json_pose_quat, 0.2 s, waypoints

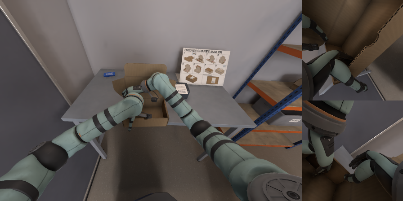R 597 -61 107, 19 31 -93, 29 89 36, 25, tips 13 20 104, 17 57 105, 4 59 105. L 502 -40 25, -21 25 -94, -96 11 25, 81, tips 14 7 103, 19 -88 105, 3 -89 105. Base. Head -18 33. Camera 178 -29 494, 68 -27 -69, -31 -95 6
{"right": {"position": [0.597, -0.061, 0.107], "rotation": [0.072, 0.160, 0.969, 0.172], "gripper": 0.025, "thumb": [0.013, 0.020, 0.104], "index": [0.017, 0.057, 0.105], "middle": [0.004, 0.059, 0.105]}, "left": {"position": [0.502, -0.040, 0.025], "rotation": [0.003, -0.646, 0.745, 0.168], "gripper": 0.081, "thumb": [0.014, 0.007, 0.103], "index": [0.019, -0.088, 0.105], "middle": [0.003, -0.089, 0.105]}, "base": [0.000, 0.000, 0.000], "head": [-0.321, 0.573]}

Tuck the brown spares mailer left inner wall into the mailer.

{"right": {"position": [0.598, -0.062, 0.106], "rotation": [0.071, 0.161, 0.969, 0.173], "gripper": 0.017, "thumb": [0.013, 0.024, 0.104], "index": [0.017, 0.052, 0.105], "middle": [0.004, 0.054, 0.105]}, "left": {"position": [0.501, -0.040, 0.021], "rotation": [-0.003, -0.643, 0.746, 0.173], "thumb": [0.013, 0.006, 0.103], "index": [0.021, -0.090, 0.104]}, "head": [-0.320, 0.573]}
